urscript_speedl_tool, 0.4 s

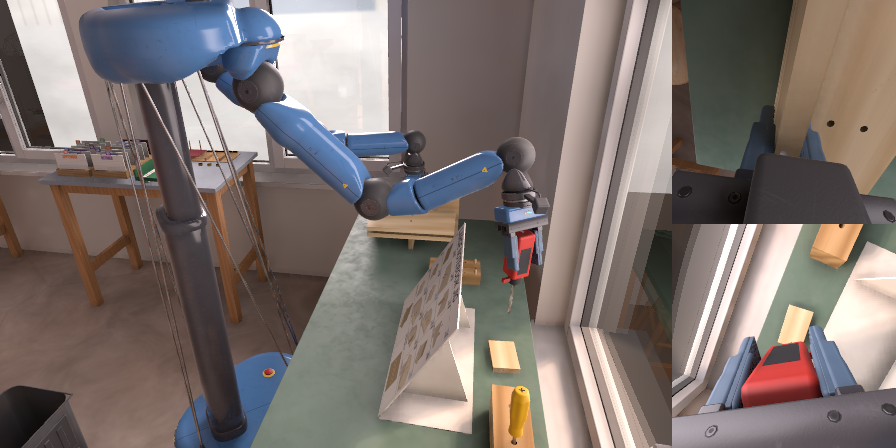R 366 568 894, 9 95 -28, -95 0 -32, 46. L 223 721 1531, 2 100 7, -24 8 -97, 19. Base. Camera 1648, -3 46 89, 100 6 0

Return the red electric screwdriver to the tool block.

speedl(in_tool([0.201, 0.148, 0.077, -0.25, 0.01, 0.66]), a=5) # right
rq_move(156) # right
speedl(in_tool([-0.001, 0.001, 0.013, 0.00, 0.00, 0.00]), a=5) # left
rq_move(255) # left
set_base([0.000, 0.000, 0.000])
